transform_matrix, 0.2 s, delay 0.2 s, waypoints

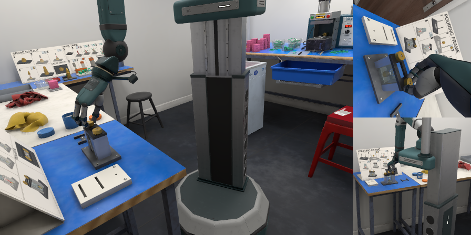R 544 -213 906, 3 -33 -94, 100 -1 3, 17, tips 14 30 124, 22 63 125, 4 62 125. Base. Camera 969 346 1164, -80 -46 -39, -46 88 -10
matrix: 0.017 1.000 0.025 0.544 0.944 -0.008 -0.330 -0.213 -0.330 0.029 -0.943 0.906; gripper: 0.017; thumb: 0.014 0.030 0.124; index: 0.022 0.063 0.125; middle: 0.004 0.062 0.125
base: 0.000 0.000 0.000

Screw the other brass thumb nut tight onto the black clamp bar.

matrix: 0.249 0.968 -0.009 0.545 0.957 -0.248 -0.148 -0.215 -0.146 0.028 -0.989 0.907; gripper: 0.002; thumb: 0.020 0.065 0.108; index: 0.021 0.042 0.117; middle: 0.005 0.050 0.119
